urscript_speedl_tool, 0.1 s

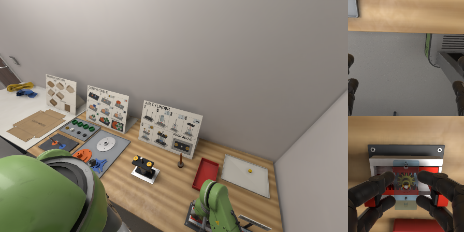R 128 717 148, 0 100 0, -93 0 37, 28, tips 19 -21 147, 18 22 147, -18 21 146, -18 -23 147. L -360 615 203, 0 100 0, 92 0 -40, 126, tips 18 74 147, 18 -74 147, -18 -74 147, -18 74 147. Base. Camera 785, 0 66 75, 100 0 0

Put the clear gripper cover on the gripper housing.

speedl(in_tool([0.001, 0.003, 0.009, 0.00, 0.00, 0.00]), a=5) # right
rq_move(229) # right
set_thumb([0.000, 0.000, 0.000]) # right
set_index([0.000, 0.000, 0.000]) # right
set_middle([0.000, 0.000, 0.000]) # right
set_ring([0.000, 0.000, 0.000]) # right
speedl(in_tool([0.000, 0.000, 0.000, 0.00, 0.00, 0.00]), a=5) # left
rq_move(0) # left
set_thumb([0.000, 0.000, 0.000]) # left
set_index([0.000, 0.000, 0.000]) # left
set_middle([0.000, 0.000, 0.000]) # left
set_ring([0.000, 0.000, 0.000]) # left
set_base([0.000, 0.000, 0.00])
